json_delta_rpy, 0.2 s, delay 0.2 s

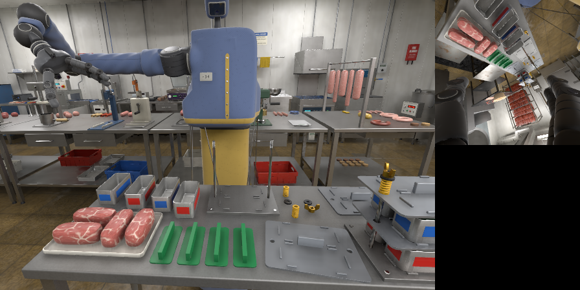R 579 -403 441, 16 72 -68, -78 51 36, 152, tips 0 -92 177, 15 90 178, -15 90 178. Base. Camera 1257 167 485, -94 -15 -31, -15 99 -2

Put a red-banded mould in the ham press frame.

{"arm": {"position": {"x": 2.7, "y": 25.3, "z": -11.1}, "rotation": {"roll": -1.3, "pitch": -0.8, "yaw": 3.4}}}
